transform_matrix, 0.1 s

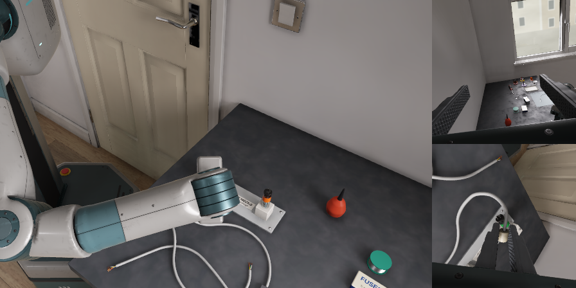R 563 -394 898, -5 65 -76, -3 76 65, 17. L 488 -100 1339, 77 -63 -7, -63 -78 0, 128. Camera 555 -940 1575, 4 71 -70, 100 -2 3
right matrix: -0.998 -0.028 -0.053 0.563 -0.056 0.755 0.653 -0.394 0.022 0.655 -0.755 0.898; gripper: 0.017
left matrix: 0.057 -0.631 0.774 0.488 -0.046 -0.776 -0.629 -0.100 0.997 0.000 -0.073 1.339; gripper: 0.128

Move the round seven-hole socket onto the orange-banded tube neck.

right matrix: -0.958 0.286 0.019 0.585 0.188 0.580 0.793 -0.392 0.216 0.763 -0.609 0.911; gripper: 0.000
left matrix: 0.057 -0.630 0.774 0.488 -0.046 -0.776 -0.629 -0.100 0.997 0.000 -0.073 1.339
